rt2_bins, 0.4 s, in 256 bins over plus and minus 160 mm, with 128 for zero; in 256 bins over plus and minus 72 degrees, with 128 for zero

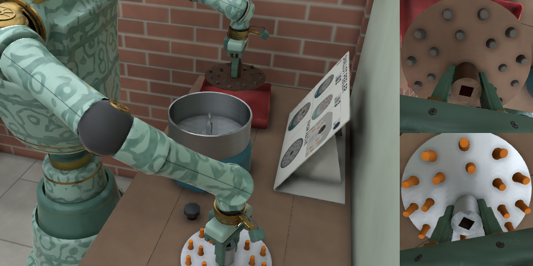R 536 -248 24, 0 0 -100, -41 -91 0, 38. L 416 417 157, 0 0 -100, 1 -100 0, 38. Base. Camera 640 -906 803, -21 80 -56, 96 26 2

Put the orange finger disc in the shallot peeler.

0 128 128 128 128 128 128 210 129 151 75 128 128 128 208 128 128 128
